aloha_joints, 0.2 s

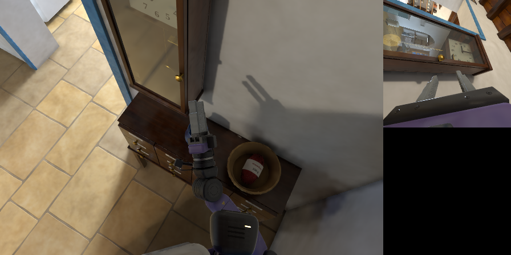R joints -16 47 -73 121 -26 -34 -50, 477 627 1414, 10 92 38, -45 -30 84, 54. Torso joints 582. Camera 352 252 2191, 11 36 -92, 97 -25 2
[-0.286, 0.822, -1.273, 2.120, -0.457, -0.599, -0.865, 0.49, 0.582]

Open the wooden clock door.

[-0.502, 0.838, -1.165, 2.174, -0.393, -1.014, -0.849, 0.46, 0.582]
